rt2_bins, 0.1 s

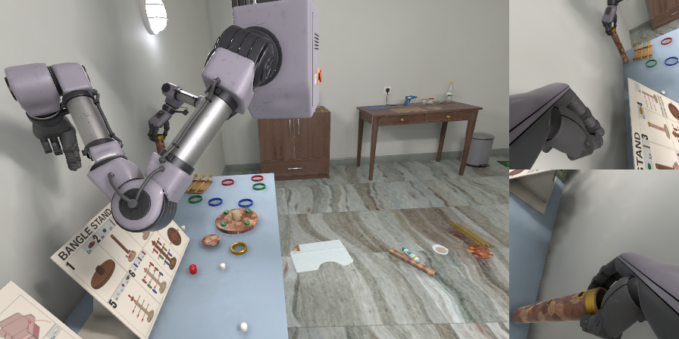R 696 -350 1056, 33 -11 -94, 29 96 -1, 34, tips 14 23 124, 23 71 125, 5 72 125, -11 40 63, -27 37 57. L 479 300 1172, 0 0 -100, -70 71 0, 0, tips 13 -39 124, 20 -48 125, 5 -49 125, -12 -41 61, -27 -39 55. Base. Camera -151 804 1380, 29 -89 -36, -96 -28 -7

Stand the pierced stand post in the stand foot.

0 121 127 137 128 128 117 205 128 128 128 128 128 128 128 128 128 128 128 128 128 128 127 128 128 128 128 128 128 255 128 128 128 128 128 128 128 128 128 128 128 128 128 128 128 128 128 128
